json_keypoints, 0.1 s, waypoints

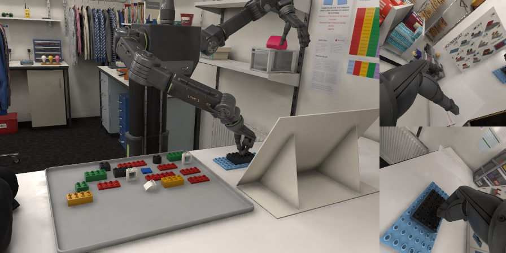R 560 13 48, 0 0 -100, 18 98 0, 0, tips 12 36 104, 15 41 105, 5 38 103, -8 36 48, -18 34 44. L 499 299 424, 0 0 -100, -100 0 0, 81, tips 13 10 103, 18 -89 104, 3 -89 105, -11 -90 102, -24 -88 86. Base. Camera 1326 -808 471, -76 58 -29, 59 81 5
{"right": {"points": [560.6, 12.5, 168.1, 558.4, 2.8, 48.1, 562.0, 22.4, 48.2], "thumb": [11.7, 36.0, 104.1], "index": [14.9, 41.3, 104.9], "middle": [5.0, 37.5, 102.8], "ring": [-8.2, 35.8, 48.3], "little": [-18.3, 34.4, 43.8]}, "left": {"points": [499.0, 299.3, 544.1, 448.7, 299.0, 424.1, 549.3, 299.2, 424.1], "thumb": [12.6, 10.3, 103.3], "index": [17.8, -89.0, 104.3], "middle": [3.3, -89.5, 105.3], "ring": [-10.6, -90.1, 102.1], "little": [-23.7, -87.9, 85.8]}, "base": [0.0, 0.0, 0.000]}

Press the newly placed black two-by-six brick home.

{"right": {"points": [561.9, 11.5, 156.2, 558.9, 1.5, 36.2, 562.5, 21.3, 36.1], "thumb": [14.7, 53.0, 96.1], "index": [16.9, 32.3, 100.9], "middle": [4.0, 34.5, 100.8], "ring": [-8.2, 36.9, 46.3], "little": [-18.3, 35.4, 41.7]}, "left": {"points": [499.2, 299.1, 543.7, 449.1, 299.0, 423.7, 549.7, 299.2, 423.8]}, "base": [0.1, 0.1, 0.000]}
